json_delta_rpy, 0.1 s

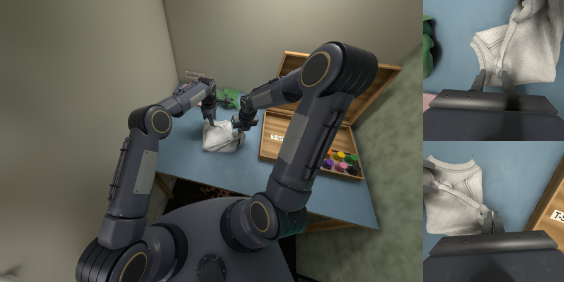R 464 -284 61, 14 -1 -99, -10 -100 0, 3. L 568 -170 56, -2 -15 -99, -87 49 -5, 36. Base. Head -15 57. Camera 41 -20 706, 52 -14 -84, -26 -97 0

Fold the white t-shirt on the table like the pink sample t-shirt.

{"right": {"grip": 0.01}}
